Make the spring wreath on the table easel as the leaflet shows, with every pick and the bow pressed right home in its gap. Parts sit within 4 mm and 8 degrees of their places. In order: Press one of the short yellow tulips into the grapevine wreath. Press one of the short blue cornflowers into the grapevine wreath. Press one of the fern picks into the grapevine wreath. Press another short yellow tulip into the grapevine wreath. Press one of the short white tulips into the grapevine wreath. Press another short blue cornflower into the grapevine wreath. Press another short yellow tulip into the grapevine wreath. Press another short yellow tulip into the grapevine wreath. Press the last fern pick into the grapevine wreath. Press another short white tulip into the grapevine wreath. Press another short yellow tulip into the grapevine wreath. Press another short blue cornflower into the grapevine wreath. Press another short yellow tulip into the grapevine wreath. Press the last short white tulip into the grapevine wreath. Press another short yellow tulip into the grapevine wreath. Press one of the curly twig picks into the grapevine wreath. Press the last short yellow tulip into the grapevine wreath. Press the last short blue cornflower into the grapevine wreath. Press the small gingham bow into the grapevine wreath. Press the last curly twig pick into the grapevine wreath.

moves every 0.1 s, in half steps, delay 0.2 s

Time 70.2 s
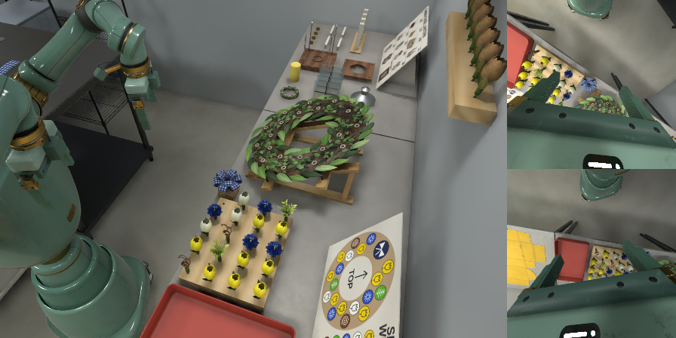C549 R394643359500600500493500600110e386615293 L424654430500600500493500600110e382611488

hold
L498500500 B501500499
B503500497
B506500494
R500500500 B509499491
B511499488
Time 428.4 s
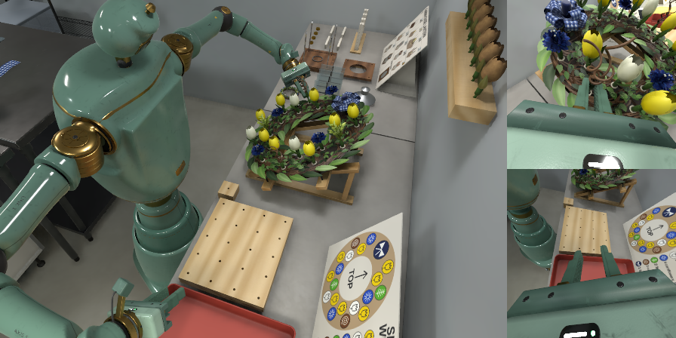C549 R453686320540557572590461481034e368651317 L547710527540534415410533471010e462655577

L502508500
L502506500
hold
hold
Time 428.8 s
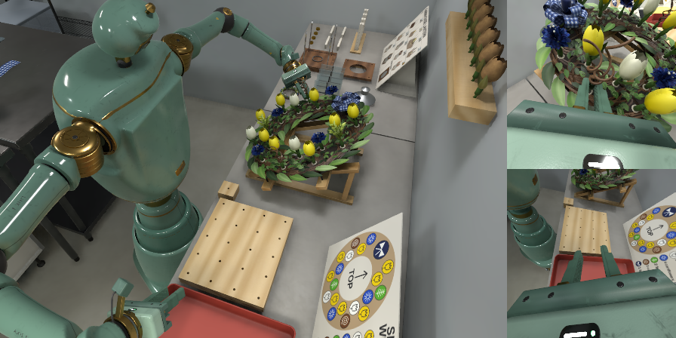C549 R453686320540557572590461481034e368651317 L548712527540534415410533471010e464656576

hold
L500502500
L504506497
L506510497
L506512497
L506514497
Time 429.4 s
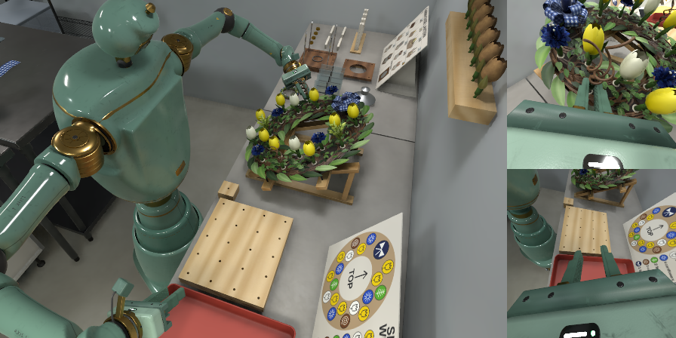C549 R452686320540557572590461481034e368651317 L548712527540534415410533471010e464656576

L507516497
L507516497
L507516497
L507516497e515500491
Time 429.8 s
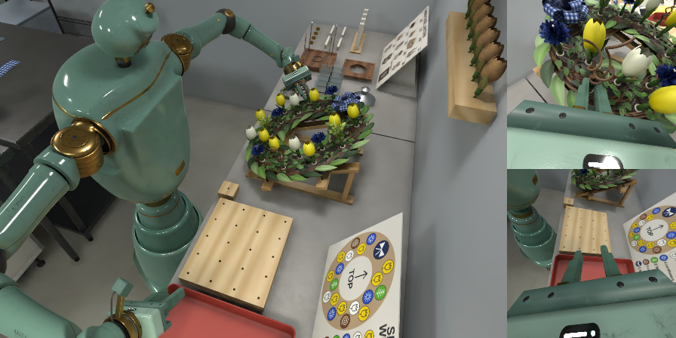C549 R452686320540557572590461481034e368651317 L549714527540534415410533471010e466657575

L507516497
L507514497
hold
L506514497502498502500
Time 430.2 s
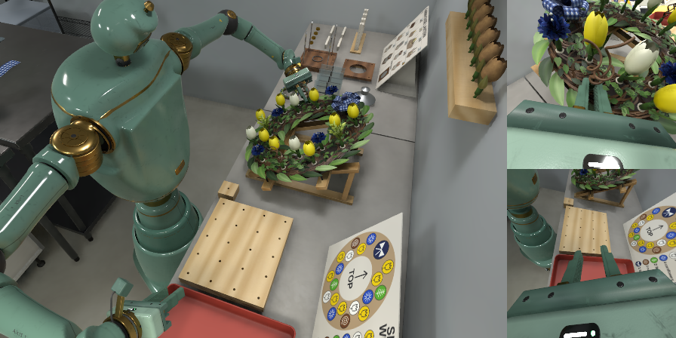C549 R452686320540557572590461481034e368650317 L549716527540533415410533471010e468657574

hold
hold
L504508497
L502502498502500502521
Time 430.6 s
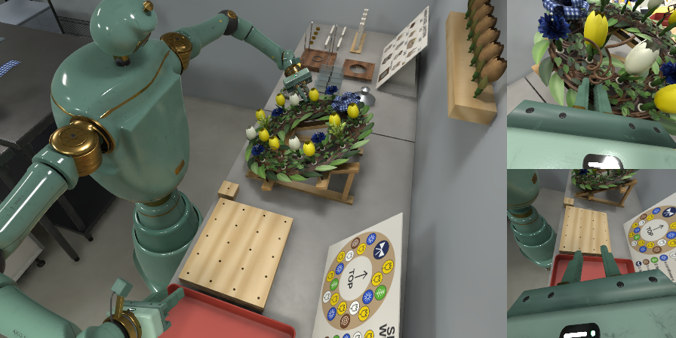C549 R452686320540557572590461481034e368650317 L549716527540533415410533470010e468657574

hold
hold
hold
hold
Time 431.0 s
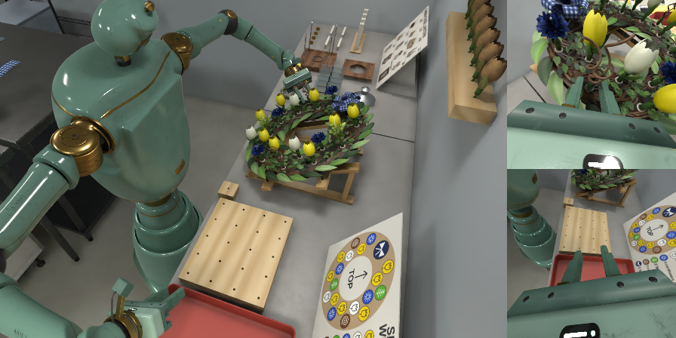C549 R453686320540557572590461481034e368650317 L549716526540534415410532471031e467657574

hold
R498496500500500500540 L499496504
R496490501500500500540 L494492513
R492480502500500500540 L490488522
R486472501500500500538 L487486527
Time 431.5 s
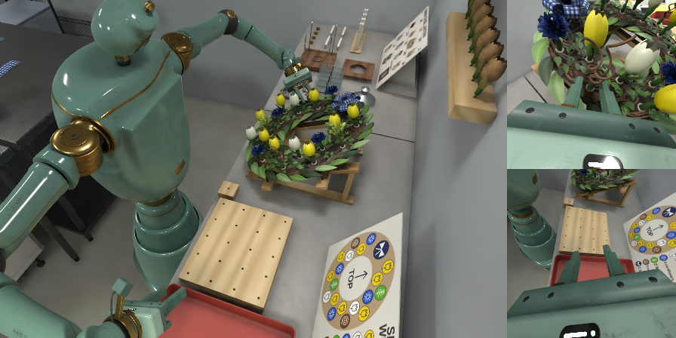C549 R452686320540557572590461481058e368650317 L549716527540534415410533471031e467657574

R484466501 L483484530
R482460501 L480482534
R480452502 L478476543500498500500
R476448503 L475468550498496500500
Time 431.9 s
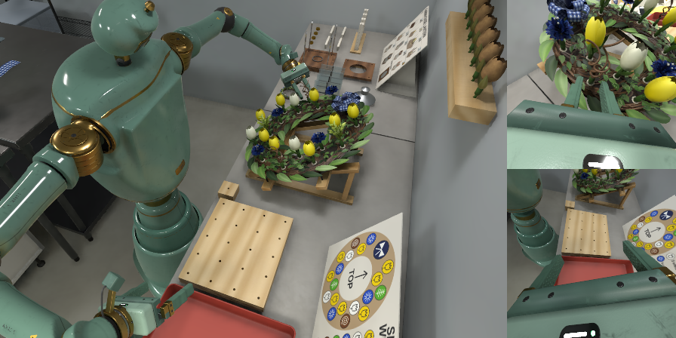C549 R450680321540557572590461481110e365649318 L546713533540534415410533470031e464655576

R474444503 L471460549494494499500e455488519
R472444503 L470454543492492500500
R474444501 L470448534490488500500
R474444501 L471440530490488500540e438484516
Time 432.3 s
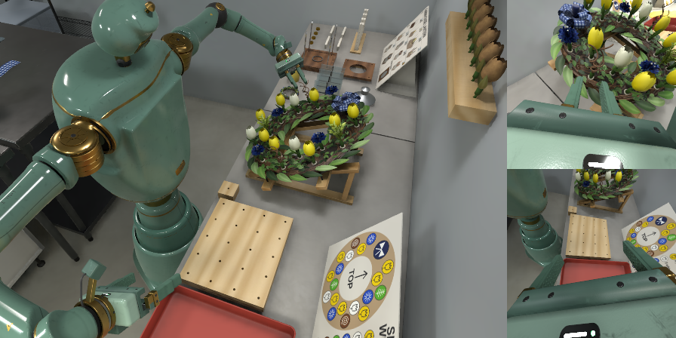C549 R445669321540557572590461481110e362648319 L541706542543532416411532466031e457653580

R474446501 L470440526490488500540
R474448503 L470440524490488500540
R478452502 L474444521492490500539
R480458502 L475450519494492499500
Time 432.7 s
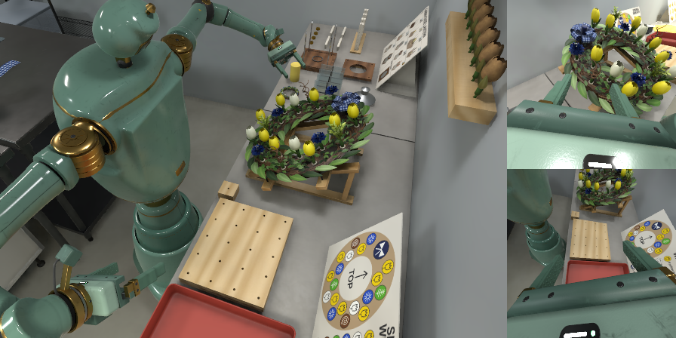C549 R439658321540557572590461481110e360648320 L535694548551526418415529456083e444649583

R484462501 L479458516494494501500
R486466501 L482466514
R490476502 L488476511
R494486501 L493484507
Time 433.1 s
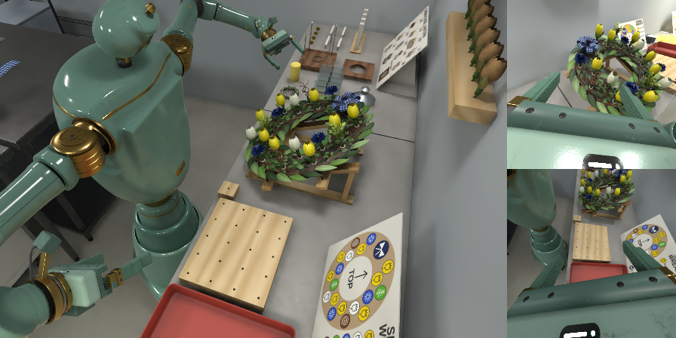C549 R435649322540557572590461481110e359647320 L530684552556523420418527450110e434646584

R498494500 L497492505
hold
hold
hold
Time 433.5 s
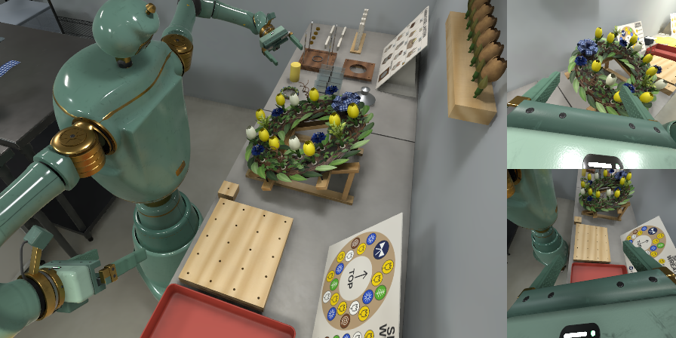C549 R434646322540557572590461481110e359647320 L529681554556523420417527450110e432645584

hold
hold
hold
L498500498
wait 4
L500500500
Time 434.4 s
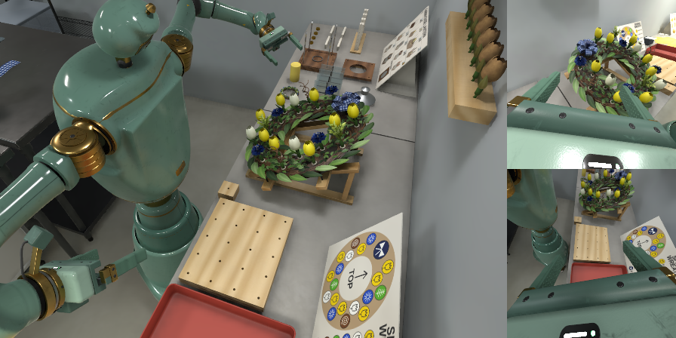C549 R434646322540557572590461481110e359647320 L529682553556523420417527450110e431645584

hold
hold
hold
hold
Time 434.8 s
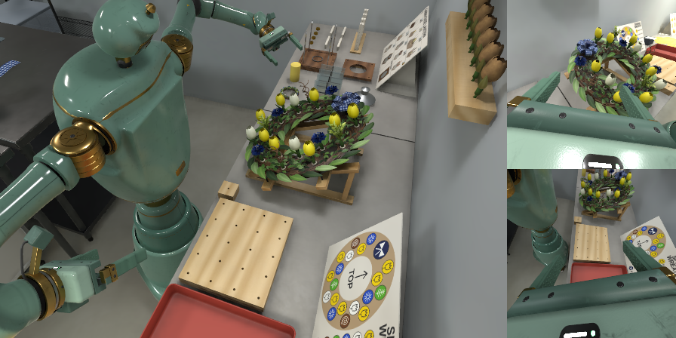C549 R434646322540557572590461481110e359647320 L529682553556523420417527450110e431645584

hold
hold
hold
hold
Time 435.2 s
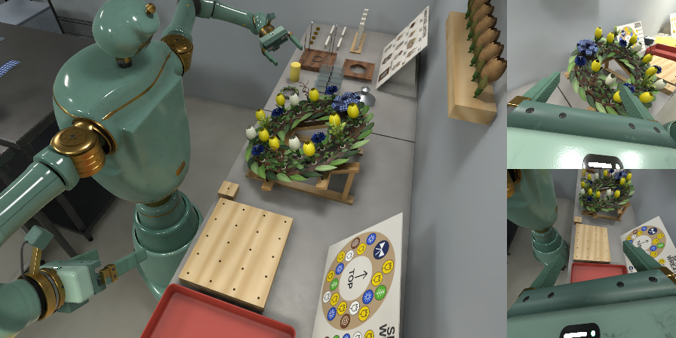C549 R434646322540557572590461481110e359647320 L529682553556523420417527450110e431645584

done
